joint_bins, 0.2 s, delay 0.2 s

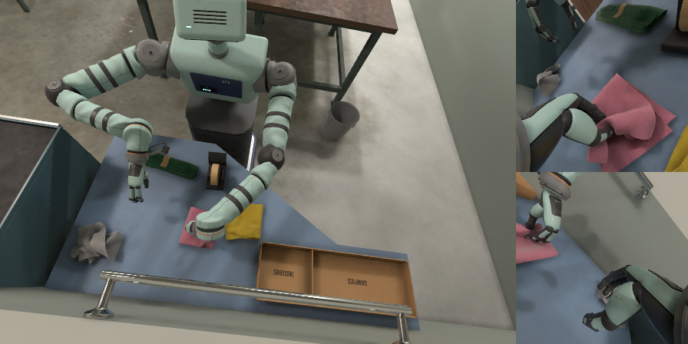R joints 79 70 -59 128 63 -94 108, 570 -176 99, 26 0 -97, 97 1 26, 44, tips 12 11 104, 18 68 105, 3 67 105. L joints 93 23 -52 44 115 -99 -27, 656 37 24, 2 27 -96, 5 96 27, 2, tips 13 -34 103, 17 -48 105, 3 -49 104. Torso joints 121. Base. Camera 809 156 875, -44 5 -90, -12 99 11

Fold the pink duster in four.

128 128 128 128 128 128 128 139 128 128 128 128 128 128 128 128 128 127 130 129 129 128 129 126 58 128 129 128 128 126 129 128 126 129 128 128 128 128
